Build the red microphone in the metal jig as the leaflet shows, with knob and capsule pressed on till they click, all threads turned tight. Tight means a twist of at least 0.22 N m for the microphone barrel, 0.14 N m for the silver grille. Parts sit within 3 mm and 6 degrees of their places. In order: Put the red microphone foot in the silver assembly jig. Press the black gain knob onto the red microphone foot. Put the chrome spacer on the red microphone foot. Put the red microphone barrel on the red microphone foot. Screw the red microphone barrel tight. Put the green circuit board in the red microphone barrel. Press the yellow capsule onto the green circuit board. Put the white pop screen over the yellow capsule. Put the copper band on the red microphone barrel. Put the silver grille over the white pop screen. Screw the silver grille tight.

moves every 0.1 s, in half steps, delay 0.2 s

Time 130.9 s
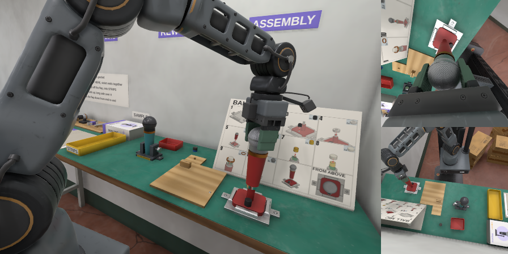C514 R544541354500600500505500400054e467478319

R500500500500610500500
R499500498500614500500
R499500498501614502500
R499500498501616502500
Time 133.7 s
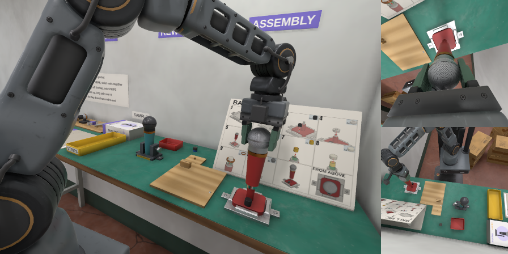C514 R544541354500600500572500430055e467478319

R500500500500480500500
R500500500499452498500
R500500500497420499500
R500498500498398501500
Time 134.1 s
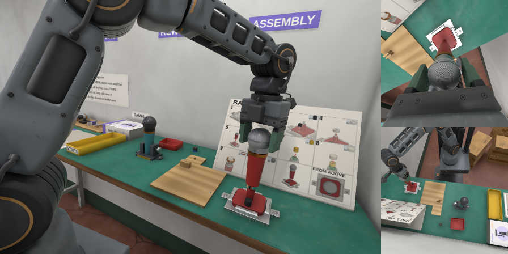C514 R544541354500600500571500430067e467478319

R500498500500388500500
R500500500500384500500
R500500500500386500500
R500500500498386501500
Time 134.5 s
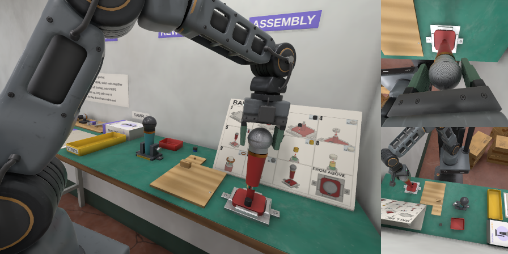C514 R544541354500600500600500495067e467478319

R500500500499386498500
R500500500499384498500
R500500500500384500500
R500500500498386501500
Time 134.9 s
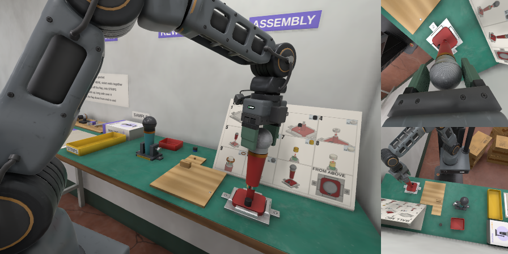C514 R544541354500600500572500569067e467478319

R500500500498386501500
R500500500499384498500
R500500500500384500500
R500500500500384500500
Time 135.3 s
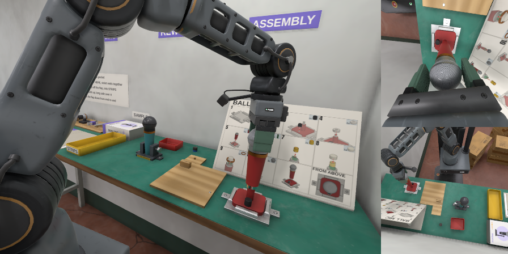C514 R544541354500600500498500600067e467478319

R500500500498386501500
R500500500497386499500
R500500500499386498500
R500500500500386500500
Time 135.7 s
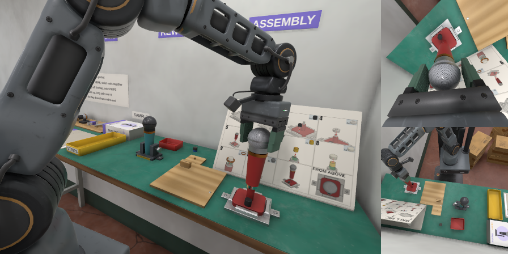C514 R544541354500600500425500566067e467478319

R500500500500386500500
R500500500500384500500
R500500500499384498500
R500500500497384499500
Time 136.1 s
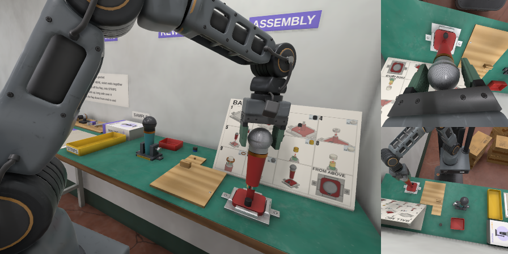C514 R544541354500600500400500491067e467478319

R500500500497386499500
R500500500500390500500
R500500500500408500500
R500500500500432500500
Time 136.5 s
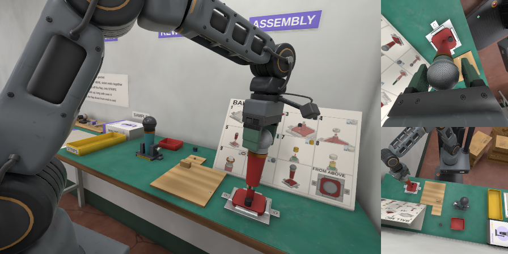C514 R544541354500600500432500427067e467478319

R500500500500464500500
R500500500500488500500
hold
R500500500500500500460
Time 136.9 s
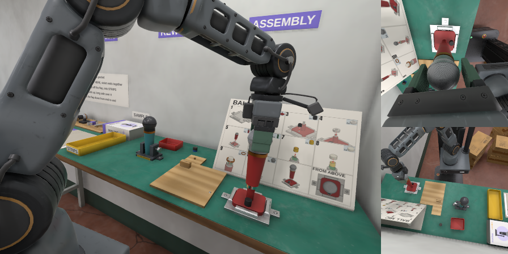C514 R544541354500600500476500403067e467478319

R500500500500500500460
R500500500500500500460
R500500500500500500460
R500500500500500500490
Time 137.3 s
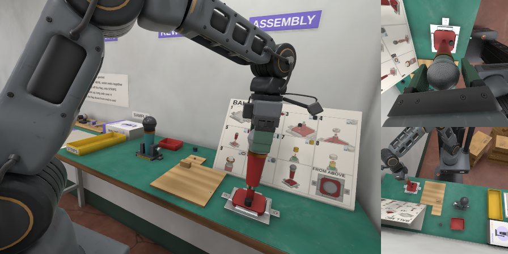C514 R544541354500600500476500403059e467478319

R500500500500500500490
R500500500500500500490
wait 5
R500500500500522500500
R500500500500546500500
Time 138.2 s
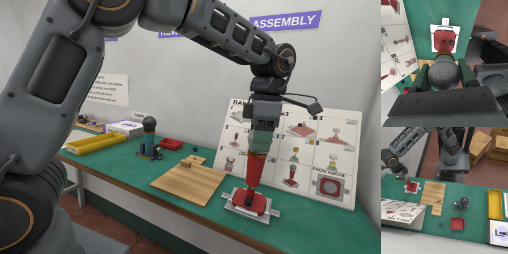C514 R544541354500600500476500403056e468478319

R500500500500574500500
R500500500502594499500
R500500500502606499500
R500500500502608499500
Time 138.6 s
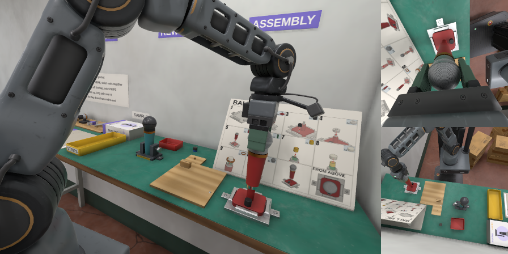C514 R544541354500600500434500425056e468478319

R500500500500608500500
R500500500500608500500
R500502500500608500500
R498502501502608499500
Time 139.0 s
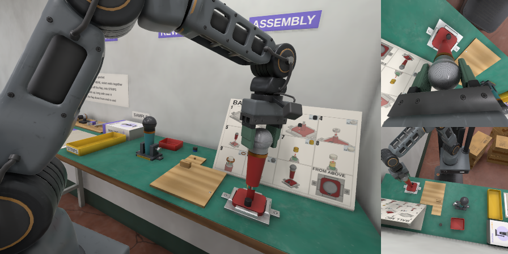C514 R544542354500600500400500491056e468478319

R500502500502608499500
R500502500500608500500
R500502500500608500500
R499502498500606500500
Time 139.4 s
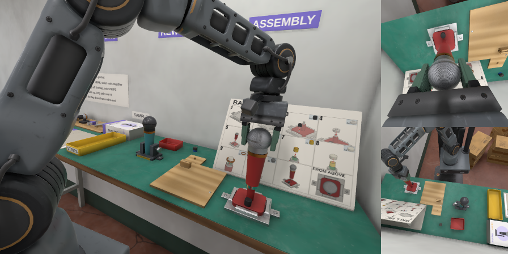C514 R544542354500600500423500564056e468478319

R499502498502608499500
R499502498500608500500
R500504500500608500500
R498504501500604500500
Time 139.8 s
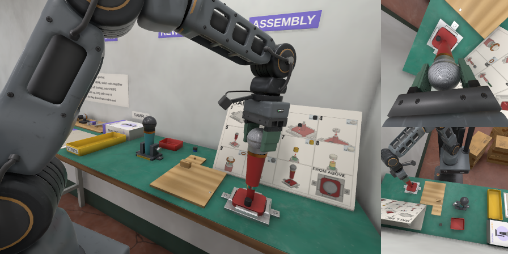C514 R544542354500600500489500599056e467478319

R497504499500586500500
R497502499500566500500
R500504500501546502500
R500504500501534502500
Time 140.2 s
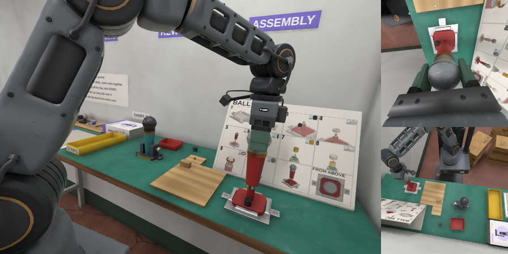C514 R544542354501600500549500587056e467478319

R500502500500530500500
R497502499500530500500
R497502499500528500500
R498502501500528500500
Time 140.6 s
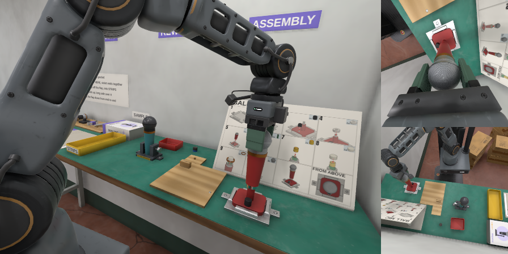C514 R544542354500600500567500574056e467478319

R500502500500530500500
R500502500499530503500
R499502498501528502500
R499500498500526500500
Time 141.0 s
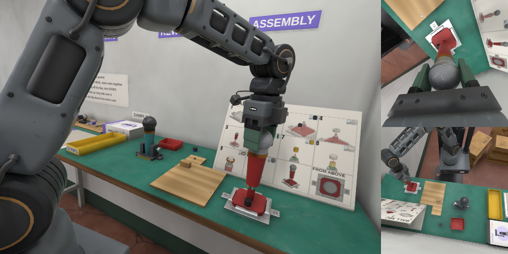C514 R544542354501600500579499561055e467478319

R499500498500530500500
R499500498500530500490
R499500498500524500500
R500500500500494500500
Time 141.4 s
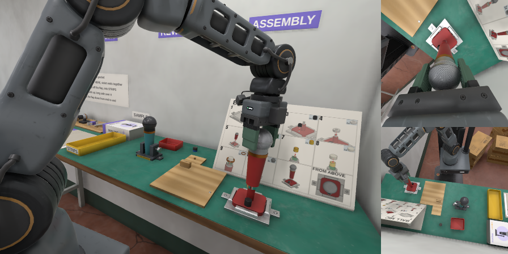C514 R544542354500600500590500544054e467478319

hold
hold
hold
hold
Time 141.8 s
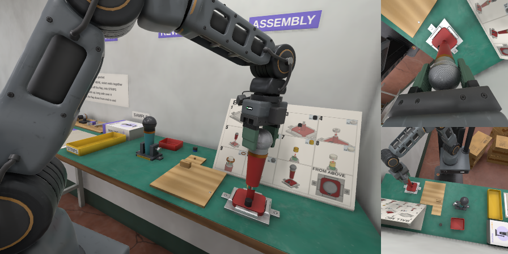C514 R544542354500600500589500546054e468478319

R500500500500500500516
hold
hold
hold
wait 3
